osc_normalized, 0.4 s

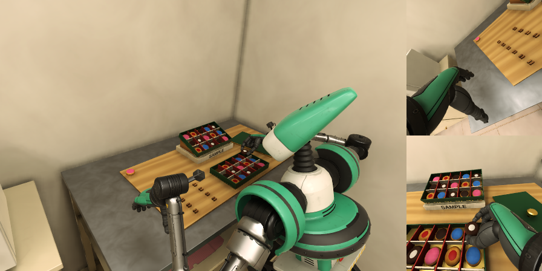R 524 -222 61, 15 65 -74, 98 -21 1, 23, tips 16 21 125, 15 72 125, 6 44 68, -10 42 59, -22 40 54. L 334 428 141, 0 0 -100, -100 0 0, 96, tips 15 12 123, 21 -106 124, 4 -106 125, -13 -107 122, -28 -104 102. Base. Camera -135 685 689, 66 -60 -45, -65 -76 6

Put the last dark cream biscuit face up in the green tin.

[-0.013, -0.012, -0.019, 0.000, 0.000, 0.000, 0.49, 0.000, -0.037, 0.003, -0.001, 0.031, 0.000, 0.000, 0.000, 0.000, 0.001, -0.001, -0.003, 0.000, 0.000, 0.000, 0.000, 0.000, 0.000, 0.000, 0.000, 0.000, -1.00, 0.000, 0.000, 0.000, 0.000, 0.000, 0.000, 0.000, 0.000, 0.000, 0.000, 0.000, 0.000, 0.000, 0.000, 0.000, 0.000, 0.000, 0.000]
